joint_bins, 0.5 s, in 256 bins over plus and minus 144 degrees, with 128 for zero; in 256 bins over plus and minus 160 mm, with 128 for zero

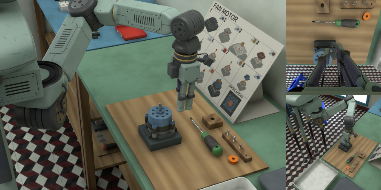R joints -57 110 72 116 64 96 -63, 623 -41 158, 0 0 -100, -1 -100 0, 17. Torso joints 600. Base. Camera 122 -944 864, 32 77 -55, 92 -38 0

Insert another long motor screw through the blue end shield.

142 127 137 115 132 126 129 47 128 128 128 128
